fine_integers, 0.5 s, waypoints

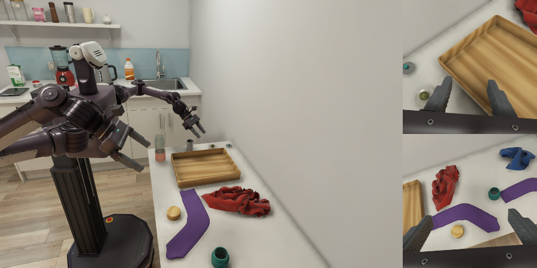R 350 -354 402, 74 7 -67, 1 -100 -9, 110. L 559 254 157, 66 -36 -66, -56 -83 -10, 51. Base. Camera 502 -934 794, 4 88 -47, 100 -2 5
34983,-35416,40177,-27943,420,-12383,11000,55854,25410,15721,25955,-8592,12180,5060,0,0,0

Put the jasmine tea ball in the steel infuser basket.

34985,-35423,40172,-27937,420,-12395,11000,62371,33639,8460,29203,-522,11500,5060,0,0,1
